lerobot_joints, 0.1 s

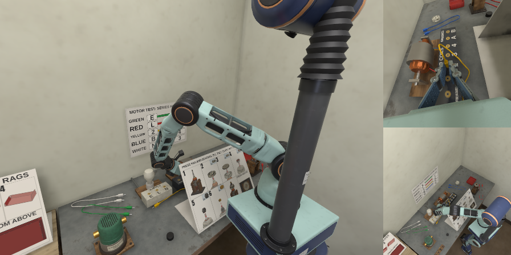R joints -55 58 -22 97 -37 51 138, 508 122 78, 29 -70 -65, -92 -38 0, 11. Torso joints 405. Base. Camera -271 501 671, 84 -43 -34, -45 -89 2
{"j1.pos": -55.3, "j2.pos": 58.4, "j3.pos": -22.1, "j4.pos": 96.9, "j5.pos": -36.7, "j6.pos": 50.7, "j7.pos": 137.5, "grip.pos": 8, "t1.pos": 405.4, "forward.pos": 0.0, "left.pos": 0.0, "turn_left.pos": 0.0}

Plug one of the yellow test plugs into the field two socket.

{"j1.pos": -55.2, "j2.pos": 58.4, "j3.pos": -22.2, "j4.pos": 96.9, "j5.pos": -36.7, "j6.pos": 50.6, "j7.pos": 137.5, "grip.pos": 21, "t1.pos": 405.5, "forward.pos": -0.1, "left.pos": -0.2, "turn_left.pos": 0.0}
